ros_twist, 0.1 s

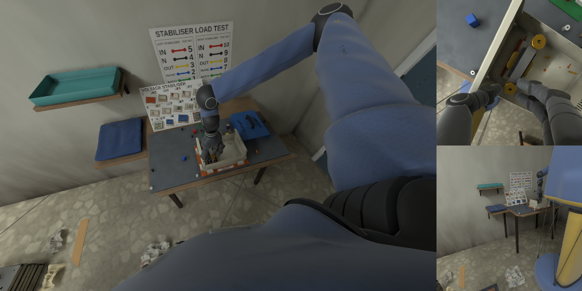R 559 -128 902, -1 0 -100, 43 -90 0, 29, tips 0 -26 177, 15 25 178, -15 26 178. Base. Head -17 53. Camera 128 -28 1575, 58 -18 -80, -30 -96 0

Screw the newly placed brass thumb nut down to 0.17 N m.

twist: {linear: {x: -0.004, y: -0.001, z: -0.005}, angular: {x: 0.01, y: 0.01, z: 1.81}}
gripper: {position: 0.029}
thumb: {thumb_x: 0.000, thumb_y: 0.000, thumb_z: 0.000}
index: {index_x: 0.000, index_y: 0.000, index_z: 0.000}
middle: {middle_x: 0.000, middle_y: 0.000, middle_z: 0.000}
cmd_vel: {linear: {x: 0.000, y: 0.000}, angular: {z: 0.00}}
head: {pan: 0.00, tilt: 0.00}
